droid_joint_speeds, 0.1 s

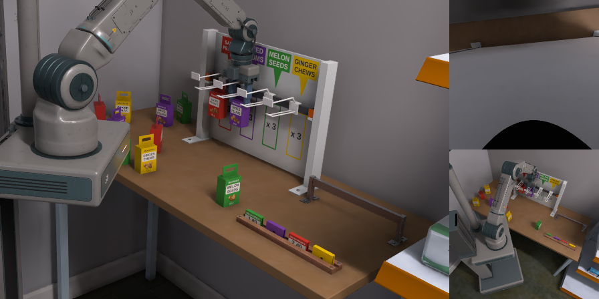R joints -54 44 -7 81 6 52 -1, 462 463 191, 4 4 -100, 72 -69 0, 53. Torso joints 565. Base. Camera 458 -1290 707, -2 93 -36, 100 5 8

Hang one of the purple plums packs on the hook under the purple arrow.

[0.00, 0.00, 0.00, 0.01, 0.00, -0.01, 0.00, 0.35, 0.000, 0.000, 0.000, 0.00]
